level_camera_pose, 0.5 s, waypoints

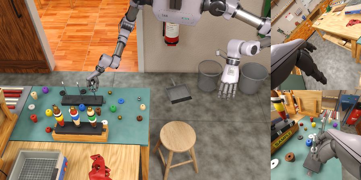R -346 1353 1265, 6 86 -51, -100 8 2, 10, tips 15 30 124, 22 63 125, 5 45 63, -12 43 55, -28 40 51. L 402 1048 958, 0 100 0, 34 0 94, 96, tips 15 12 123, 26 -105 124, 5 -106 125, -16 -106 122, -40 -102 103. Base. Camera 1482, -3 73 68, 100 5 0
R413838566506586449400508502010t500500500i500500500m500500500r500500500l500500500 L601762490500600500534500594096t500500500i500500500m500500500r500500500l500500500 B500500500

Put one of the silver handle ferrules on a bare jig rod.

R413856566506586449400508502000t503514496i499487496l500499501 L600762489500600500534500594096
